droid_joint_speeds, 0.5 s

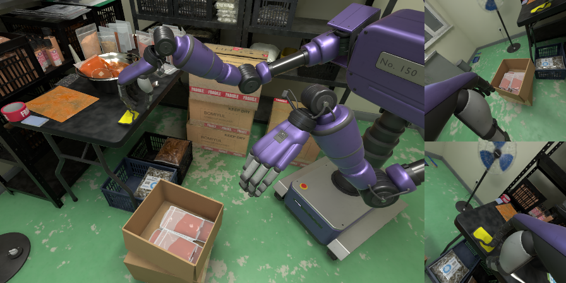R joints 75 20 -5 62 -2 -90 18, 1052 -648 799, -4 -7 -100, 86 -52 1, 31, tips 26 53 217, 37 111 219, 7 110 219, -22 111 213, -48 115 191. L joints 51 -18 -34 100 -11 -116 32, 737 -79 726, -12 0 -99, -99 0 12, 168, tips 26 19 216, 37 -182 218, 7 -183 219, -22 -184 213, -49 -181 180. Torso joints 228. Camera 1219 294 1402, -39 -63 -68, -86 50 3

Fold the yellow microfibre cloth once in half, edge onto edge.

[-0.23, 0.02, 0.03, 0.47, -0.09, 0.08, 0.17, 0.70, 0.000, -0.016, 0.000, 0.000, 0.016, 0.000, 0.000, 0.015, 0.000, 0.000, 0.015, 0.000, 0.000, 0.015, 0.000, 0.00, 0.00, 0.00, 0.00, 0.00, 0.00, 0.00, 0.00, 0.000, 0.000, 0.000, 0.000, 0.000, 0.000, 0.000, 0.000, 0.000, 0.000, 0.000, 0.000, 0.000, 0.000, 0.000, 0.000]
